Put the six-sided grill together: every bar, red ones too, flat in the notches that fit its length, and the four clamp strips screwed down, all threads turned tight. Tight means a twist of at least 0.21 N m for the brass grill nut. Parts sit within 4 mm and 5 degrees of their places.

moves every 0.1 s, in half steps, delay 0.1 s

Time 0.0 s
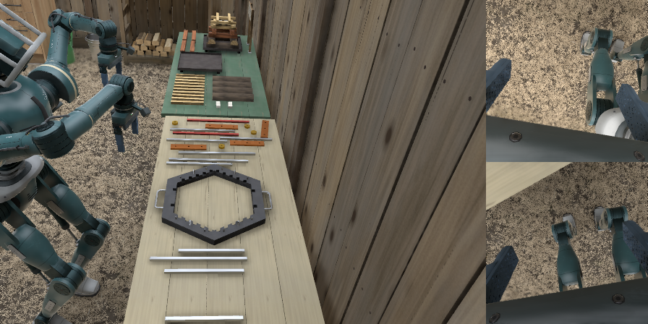C537 R412700538501600500483500401110e382656470 L379684618500600500484500401110e319640662

hold
B503500501
B511499504
B522497509
B534496513
B544495517
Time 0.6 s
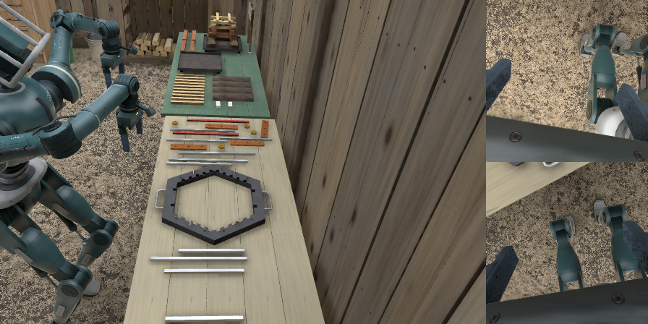C537 R418700538501600500485500401110e388656469 L384684618500600500486500401110e321640661

B551495520
B557494523
B562494524
B564494525
B565494525
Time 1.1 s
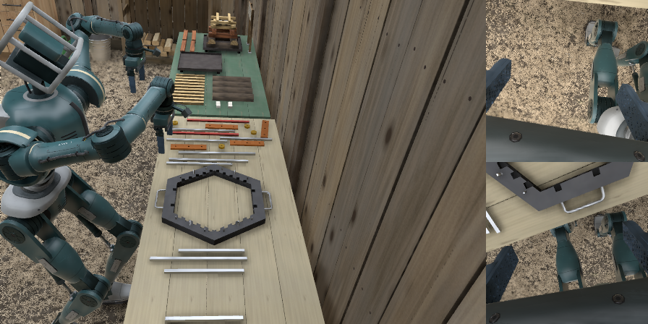C537 R448700540501600500493500400110e422656469 L407684616500600500494500400110e340640654

B563493525
B560494524
B554494521
B547495518
B538496515
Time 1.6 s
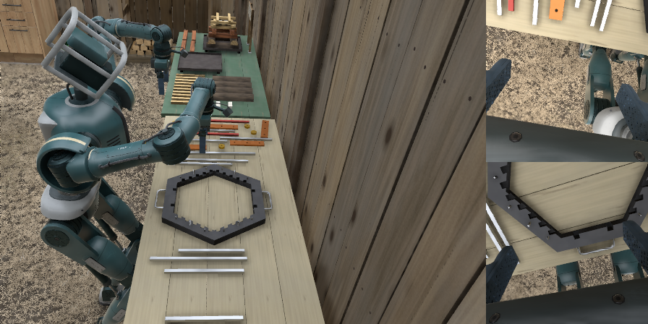C537 R480700545501600500502500400110e461656471 L433684617500600500503500400110e363640649

B528497512
B518498507
hold
hold
hold
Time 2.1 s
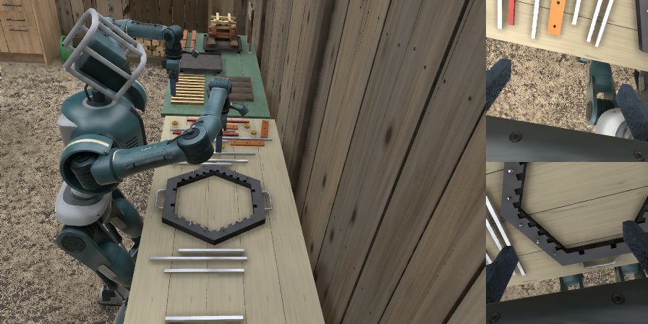C537 R491700547501600500505500400110e477656474 L441684618500600500506500400110e372640647

hold
hold
hold
hold
R498506476500504500500 L498520511500500500460
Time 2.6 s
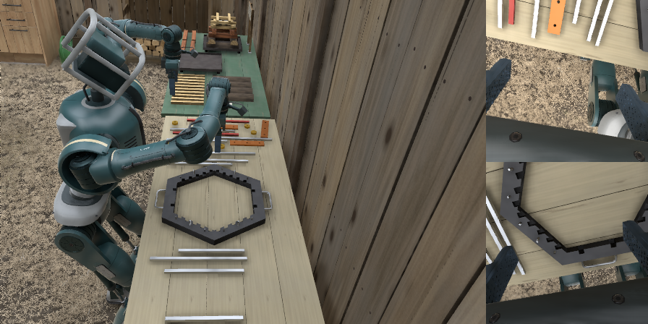C537 R490700547501600500505500400110e476656473 L440684618500600500506500400110e372640647

R497514448500508500500 L496542525500500500460
R497520421500510500500 L494562538500500500460
R496522403500512500500 L492574546500500500460
R496524395500514500500 L490580548500500500460e469522497
R494526395498514502500 L492582548502498500460
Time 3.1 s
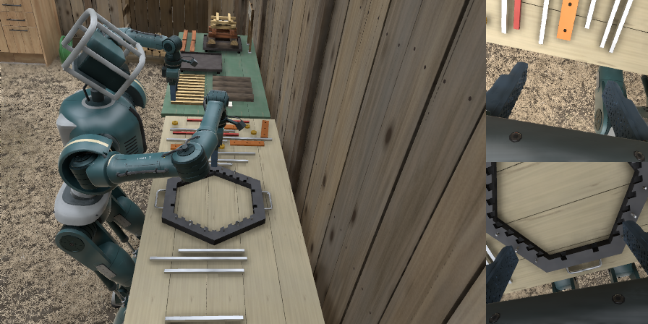C537 R489705528502600501496501400110e476658457 L439699627500600499506499400075e368648650

R494526395498514502500 L492582548502498500468
R496526395500514500500e459514405 L492582550
R496524395500514500500e452514407 L490580550
R494524395498514502500 L490580550
R494526395498514502500 L493582552
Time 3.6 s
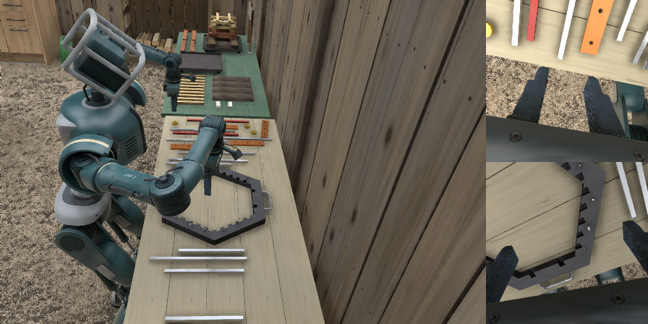C537 R488712499501600501483501401110e466663430 L436722640500600499506500400038e363650649

R497526397500514500500 L492582550
R497526397500514500500 L492576546
R494524395498514500500 L493568542
R494524395498514500500 L496554533500498498500
R495526397498514500500 L496540525
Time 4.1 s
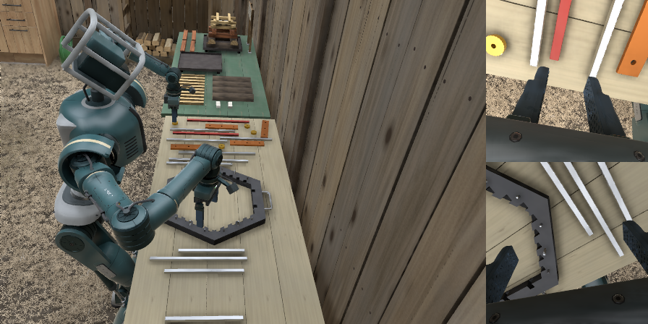C537 R487719470501600500470501405110e448671409 L434743653500600500506500400038e367652652

R497526397498514500500 L498520513
R497524397500514502500 L501506504
R496524395500514500500 L500500500
R494526395498514500500
R496524403498514500500
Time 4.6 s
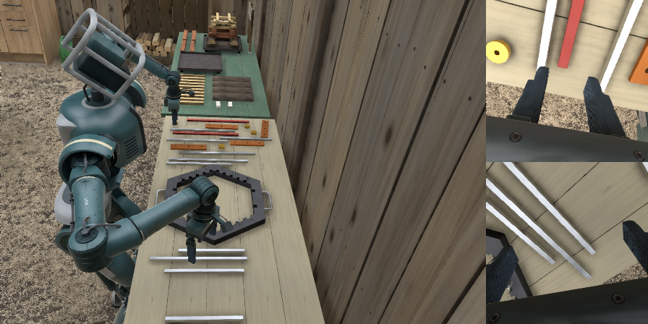C537 R486726441500600500457500410110e427678397 L434747655500600500507500400038e369654653

R497522413500512500500
R498516429500510500500
R497512450498508500500
R500506474
hold
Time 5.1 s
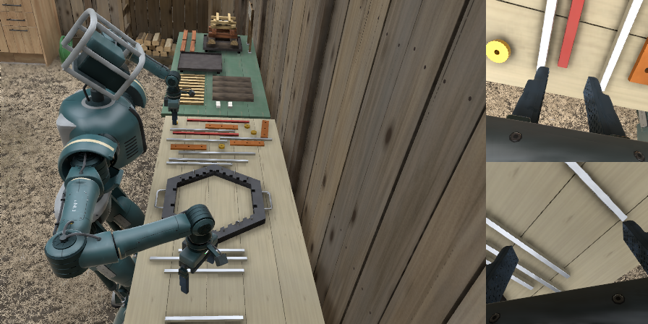C537 R485731422500600500449500414110e415680394 L434747655500600500507500400038e369654653

hold
hold
hold
L527508502500500500481
L556516505
L578526507500500502500
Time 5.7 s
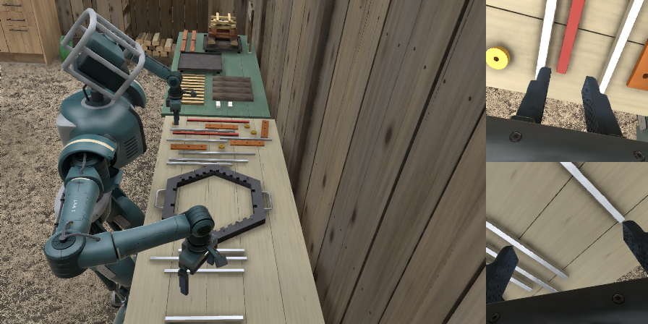C537 R485731421500600500449500414110e415680394 L437748655500600500507500400029e370655654

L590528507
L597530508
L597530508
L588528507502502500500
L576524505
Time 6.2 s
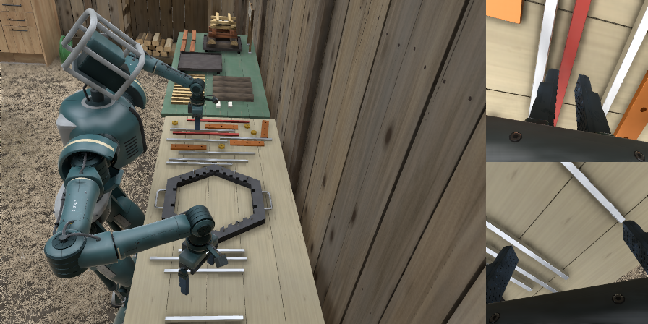C537 R485731421500600500449499414110e415680394 L462756658499600500507500400019e390674662

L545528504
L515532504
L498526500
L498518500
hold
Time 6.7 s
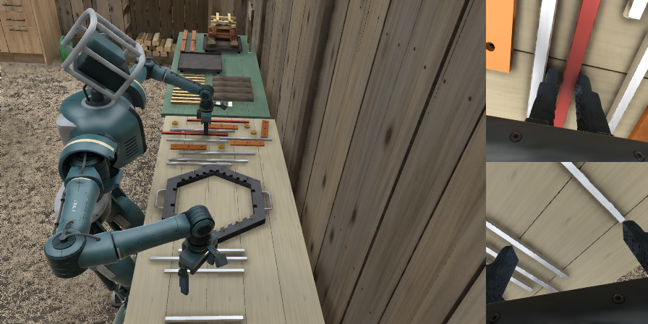C537 R485731421500600500449500414110e415680394 L470764658499600500506500400019e399684663

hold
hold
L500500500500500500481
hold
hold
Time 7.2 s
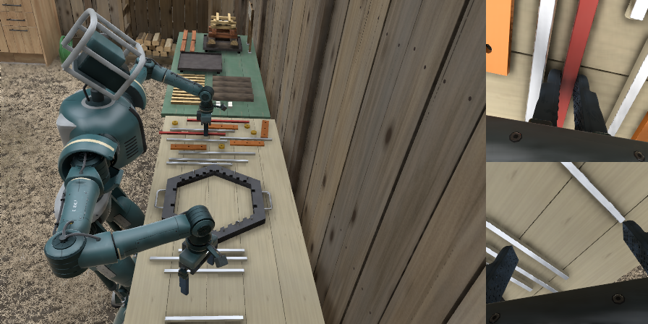C537 R485731421500600500449500414110e415680394 L470764658499600500506500400014e400685663

hold
L500486500
L500464500
L500434500
L499406496
L501398484
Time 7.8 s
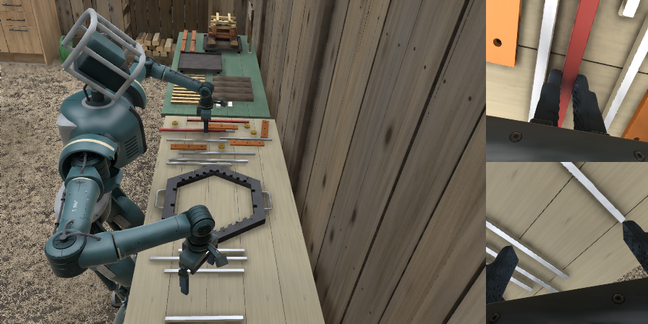C537 R485731421500600500449499414110e415680394 L470757658500600501506501400014e398682663

L504406463
L506428438
L510454417
L514476402
L513488398
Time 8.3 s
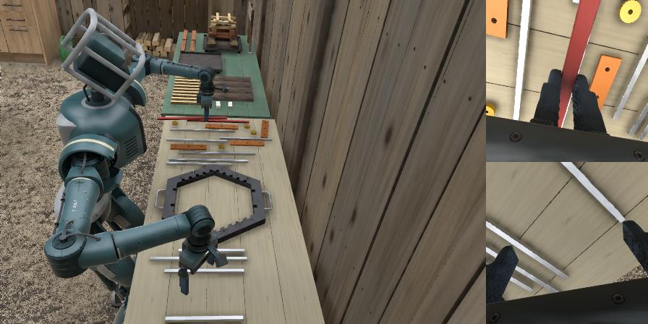C537 R485731421500600500449499414110e415680394 L472735645500600500507501400014e399682663

L513494396e561536490
L513498396e565534487
L513500396e574536479
L513500398
L513498398
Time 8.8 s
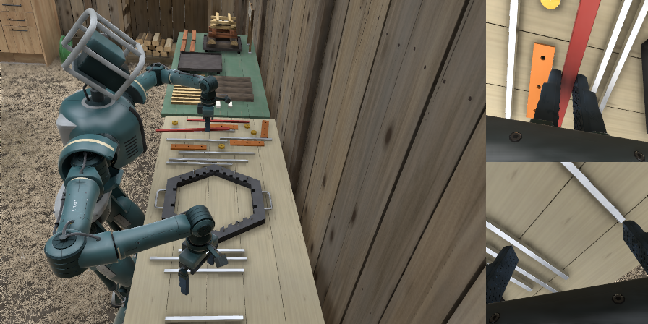C537 R485731421500600500449499414110e415680394 L476734617500600501507501400014e416692660

L513498396e586526459
L515498396e586510455
L515498396e583492453
L513498396498500502500e581480450
L513498398e577486442
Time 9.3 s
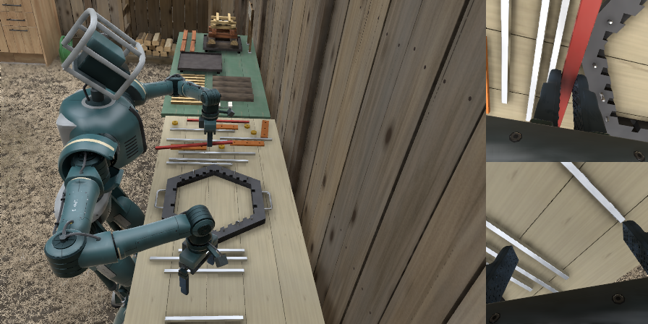C537 R485731421500600499449499414110e415680394 L480734588500600501507501400014e439697648

L513498396e576482434
L513498396e571484429
L513498398
L513498398
L513498396e553478416
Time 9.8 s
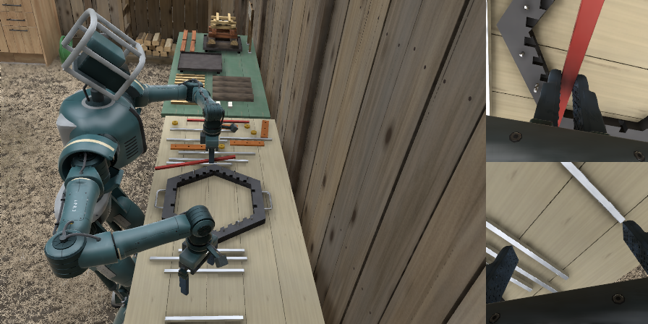C537 R485731421500600499449499414110e415680394 L484734560500600501507501400014e460693629

L515498396e546474413
L513496400e537486410
L512498407e528496414
L511498421e519498424
L508496438e512496441
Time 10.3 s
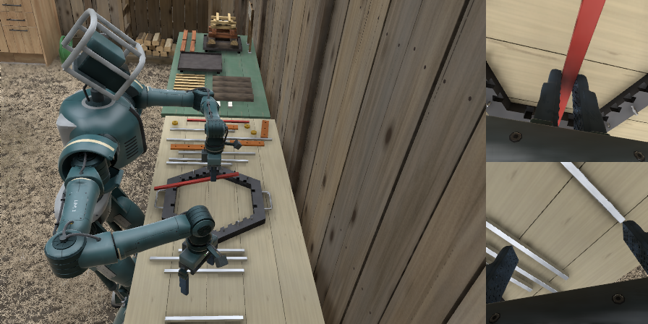C537 R485731421500600500449499414110e415680394 L488734532500600501507501400014e471690604

L505496461e506496464
L502498486e502498487
L500500498498500502500
hold
hold
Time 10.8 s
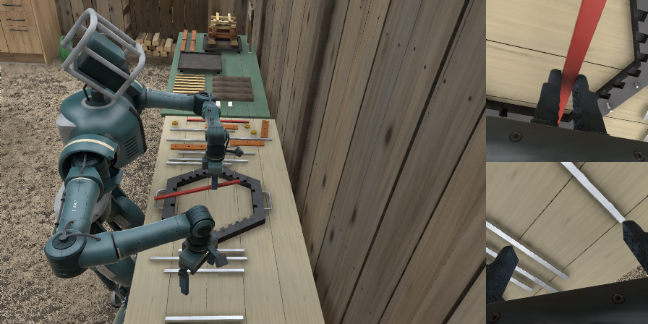C537 R485731421500600500449499414110e415680394 L489734523500600500507500400014e473689596

L501530504499502508500
L501564506500504514500
R500500500 L501584504500504512500
L500584500499502508500
L498566502
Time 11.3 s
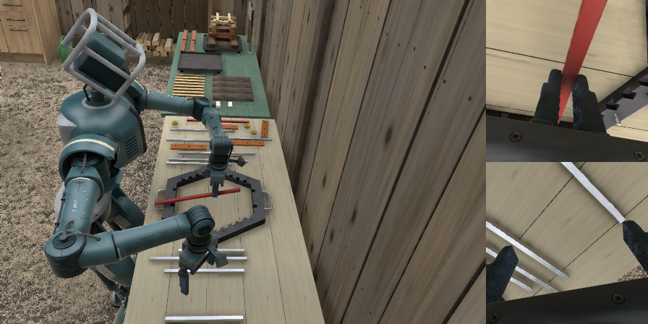C537 R485731421500600500449499414110e415680394 L490746523493600500504500400014e472696596

L500542502
L502526500
L500518500
L500520500
L500522500e500504498
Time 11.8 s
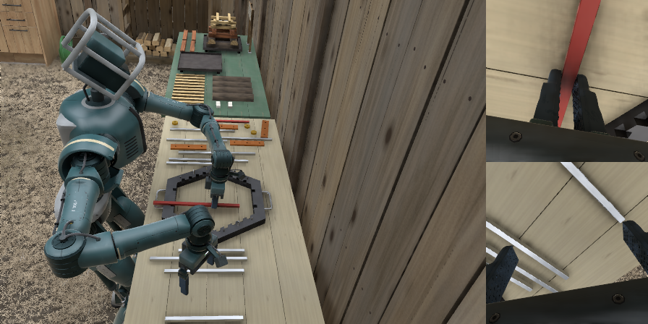C537 R485731421500600500449500414110e415680394 L489758524490600500504500400014e471702595

L500514500
L500504500
L500500500499500496500
hold
hold
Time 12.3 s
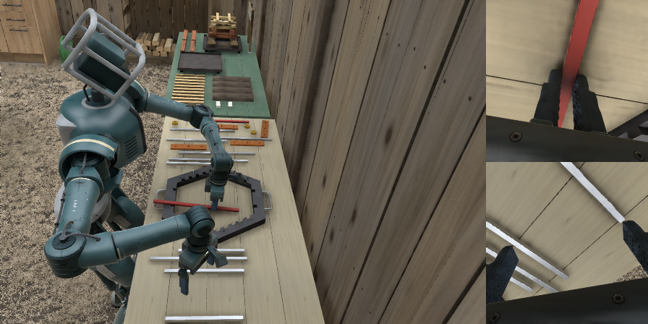C537 R485731421500600500449499414110e415680394 L489761524491600500504500400014e470703595

L500506500
L502512500500500500510
L502512500500500500508
L500508500
hold
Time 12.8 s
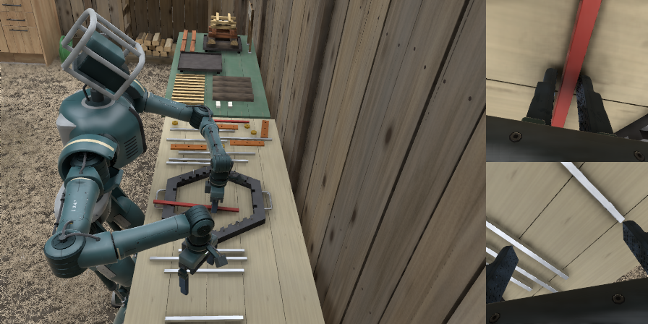C537 R485731421500600500449500414110e415680394 L490763524491600500504500400023e470704595

L500496500
L500476500
L498448502
L496422513
L493410530
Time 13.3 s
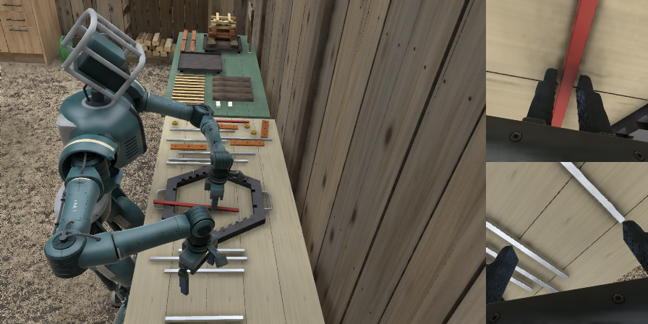C537 R485731421500600500449499414110e415680394 L489757524491600500504500400022e471701596

L485420555e498458557
L479442579502500500516
L476464595
L475480602500500500500
L473494604500500500500
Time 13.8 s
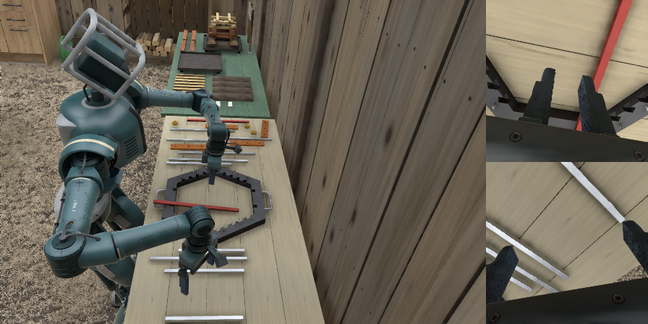C537 R485731421500600500449500414110e415680394 L485739541492600500504500400030e468693612

L473502602
L473504602502500498500
L475504604
L473504604e421490585
L473506602500498500500e416486575
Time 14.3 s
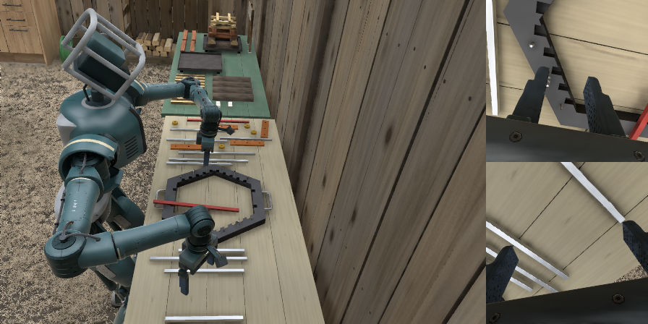C537 R485731421500600500449500414110e415680394 L478738569494600500504500400038e452692638

L475506602e409484570
L475504604
L473504604502500500500
L473506602502500498500
L475506602
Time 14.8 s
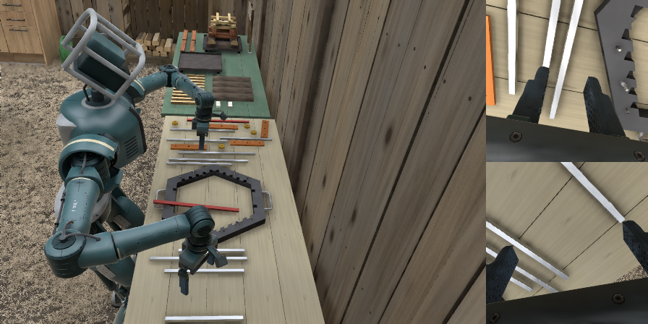C537 R485731421500600500449500414110e415680394 L470740598495600500505500400038e426688657

L475506602
L475508604500500498500
L475508602
L475508602502498498500
L475508604
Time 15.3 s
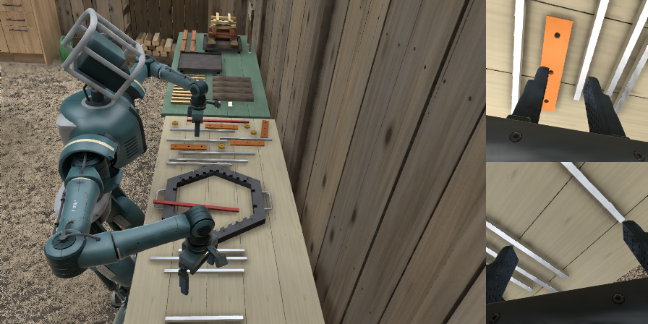C537 R485731421500600500449500414110e415680394 L463742626496600499505500400038e399681663

L475508604
L475510602500500498500
L475510602e454490494
L473510604e466496494
L475510604502500498500
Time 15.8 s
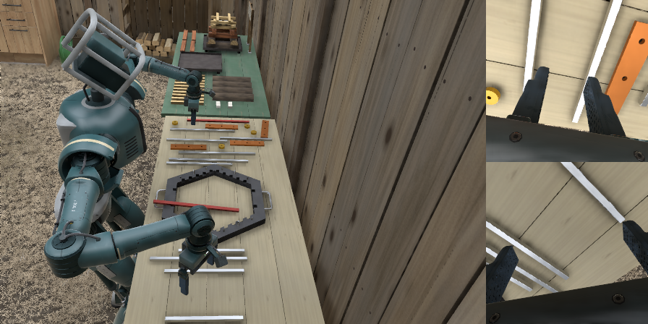C537 R485731421500600500449500414110e415680394 L455744655498600499506499400038e383676662

L475510602
L478510595
L480510587502500498500
L483508568
L486506549
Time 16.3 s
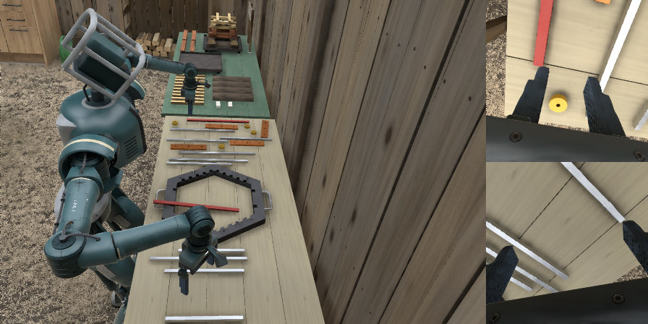C537 R485731421500600500449500414110e415680394 L449747682499600500506500400038e379674661

L495504527
hold
L500500500
hold
L504500499500498500490
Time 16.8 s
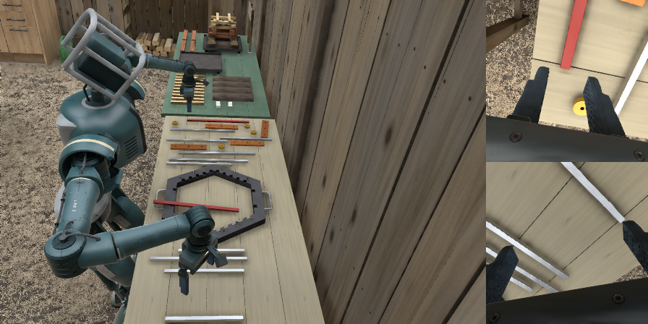C537 R485731421500600500449500414110e415680394 L447748689499600500506500400038e379674661

L529508501
L555516503
L578524503
L590526505
L596528506
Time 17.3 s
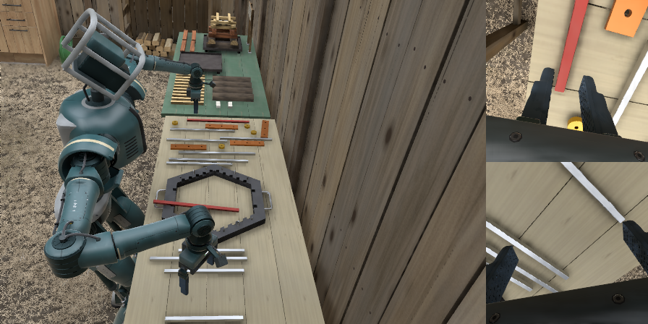C537 R485731421500600500449500414110e415680394 L457751689499600500507500400028e389678663

L596528506500502500500
L590526505
L576524503e586522483
L545528502
L514530502
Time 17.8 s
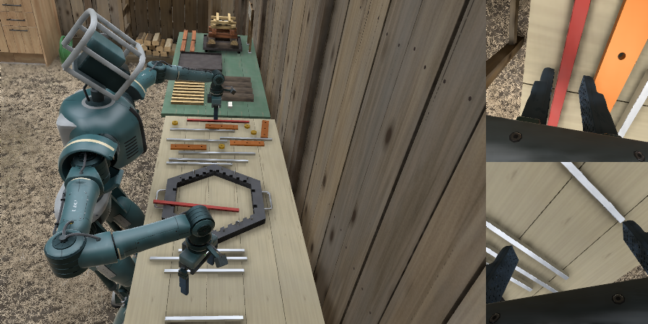C537 R485731421500600500449499414110e415680394 L482759691499600499506499400028e415688660

L498528502
L500520502
hold
L500502500
hold
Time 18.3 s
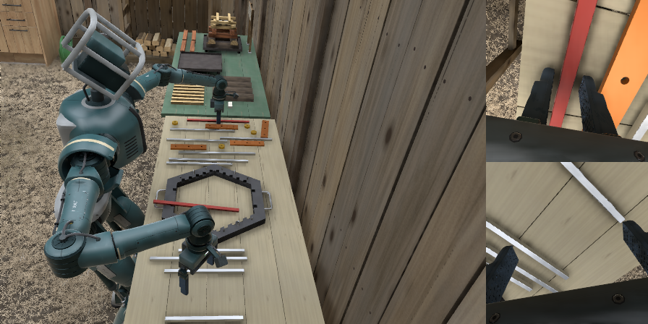C537 R485731421500600500449500414110e415680394 L484764691499600500506500400028e419690659

hold
L500502500500500500472
hold
L500502498
hold
hold
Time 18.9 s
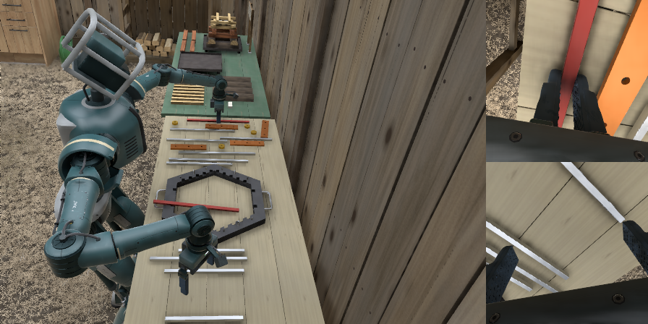C537 R485731421500600500449500414110e415680394 L484764691499600500506501400014e419690659

hold
L500488498
L500464498
L500428500
L499400496
L499394482
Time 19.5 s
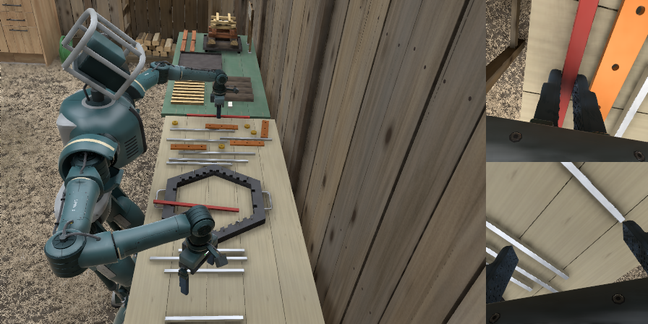C537 R485731421500600500449499414110e415680394 L484754690499600500506500400014e417687660

L500406455
L502428429
L502456406
L502478394
L501490390
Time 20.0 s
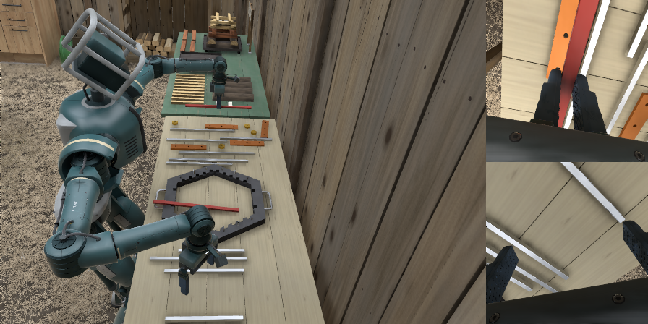C537 R485731421500600500449499414110e415680394 L484735673500600501506501400014e410682662

L501496390
L503498388
L505500386e524498496
L503500388e530498495
L503500388e537502492
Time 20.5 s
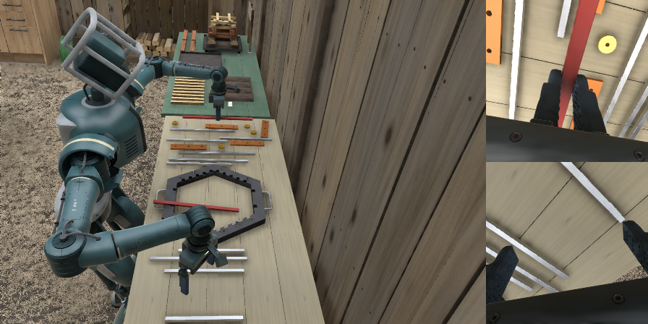C537 R485731421500600500449499414110e415679394 L485734643500600501507501400014e412682662

L501500390
L501498390
L503498390
L504498392
L504498392
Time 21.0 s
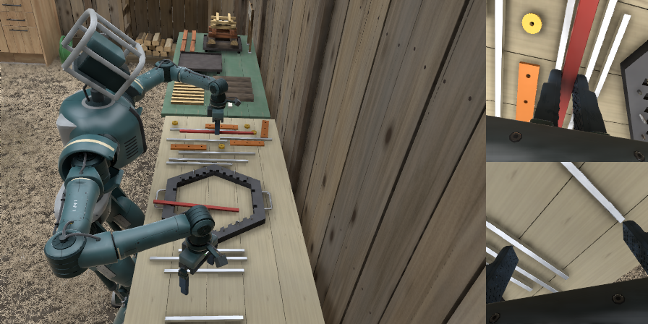C537 R485731421500600500449499414110e415680394 L486734612500600500506500400014e424684658

L501498390e572500461
L501498390
L504498392
L504498392
L504498392
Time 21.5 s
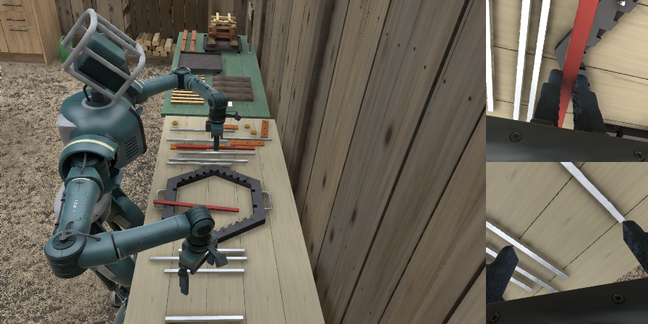C537 R485731421500600500449499414110e415680394 L487734582500600500506500400014e444686646

L503498390
L502498396
L503498402e552496426
L502498416
L501496437
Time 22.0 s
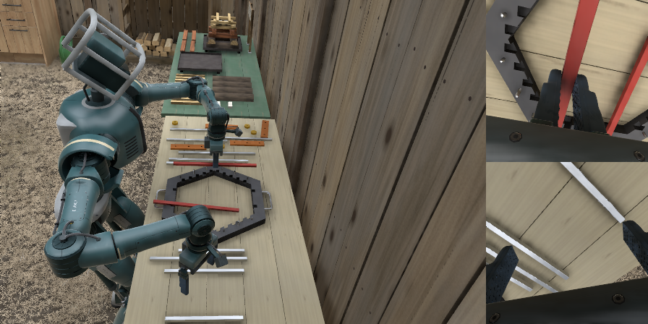C537 R485731421500600500449499414110e415680394 L488734553500600500506500400014e463687626

L501496461
L501498484
hold
L498498500500500502500
hold
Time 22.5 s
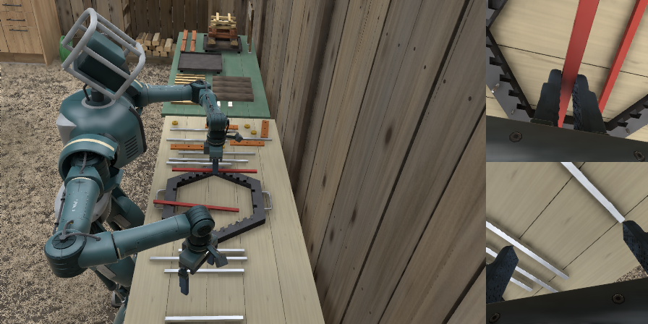C537 R485731421500600500449499414110e415680394 L489734546500600500506500400014e467687618

hold
L500530502
L500566502500498500500
L498586502
L500586502500502498500
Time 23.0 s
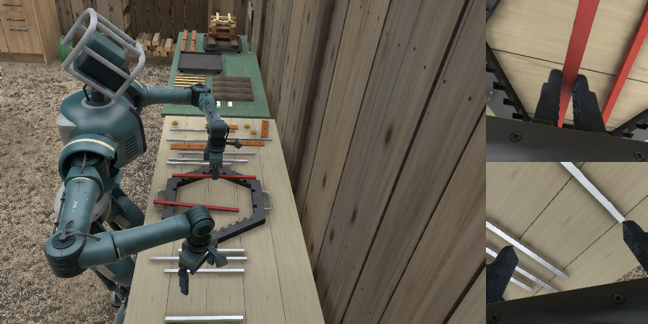C537 R485731421500600500449499414110e415680394 L488744546499600500507500400014e466691618

L500566502
L498540500
L500522498
L500516500e500502500
L500518500e500502500
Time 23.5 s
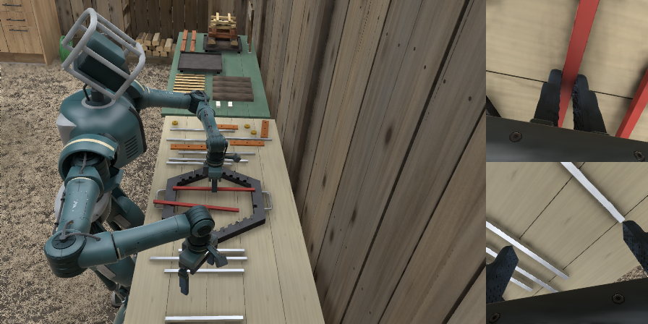C537 R485731421500600500449499414110e415680394 L488758546500600500506500400014e465699618

L500520500e498508500
L500514500e500504498
hold
hold
L500500500
L500494500
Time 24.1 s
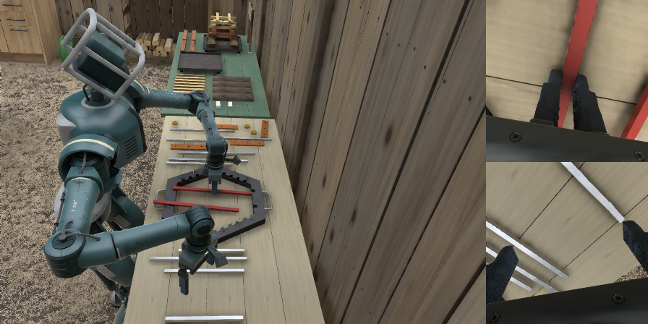C537 R485731421500600500449500414110e415680394 L488761547500600500506500400014e465699618

L504492499
L508492499
L506500499
L504506499
L504508499
